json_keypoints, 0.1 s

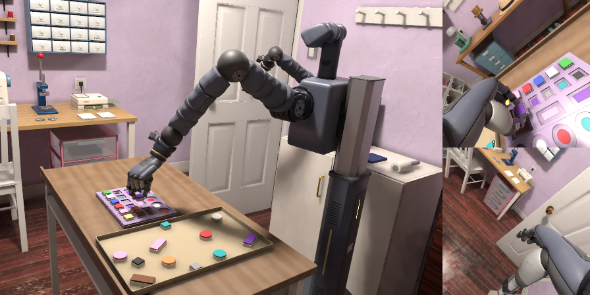R 541 -184 313, 0 0 -100, 100 0 0, 96, tips 15 -12 123, 21 106 124, 4 106 125, -13 107 122, -28 104 102. L 296 692 66, 0 0 -100, -19 -98 0, 11, tips 15 -29 124, 16 -65 125, 7 -45 63, -10 -42 56, -22 -42 51. Camera -649 1389 616, 63 -72 -30, -73 -67 8
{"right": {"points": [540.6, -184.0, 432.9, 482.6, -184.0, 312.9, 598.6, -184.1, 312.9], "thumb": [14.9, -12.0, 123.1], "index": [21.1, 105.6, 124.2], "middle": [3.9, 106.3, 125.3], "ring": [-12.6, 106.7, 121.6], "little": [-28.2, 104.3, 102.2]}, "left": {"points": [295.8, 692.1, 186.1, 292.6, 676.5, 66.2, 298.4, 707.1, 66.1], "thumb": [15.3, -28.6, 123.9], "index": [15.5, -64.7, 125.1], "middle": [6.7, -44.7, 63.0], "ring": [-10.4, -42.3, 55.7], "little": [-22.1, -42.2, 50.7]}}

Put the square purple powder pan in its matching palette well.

{"right": {"points": [540.5, -184.0, 432.9, 482.5, -183.9, 313.0, 598.5, -184.0, 312.9]}, "left": {"points": [323.5, 704.4, 177.9, 321.1, 694.3, 57.9, 325.2, 713.9, 57.9], "thumb": [16.0, -38.3, 121.3], "index": [17.1, -54.9, 122.5], "ring": [-10.6, -42.5, 55.6], "little": [-21.7, -42.2, 50.6]}}
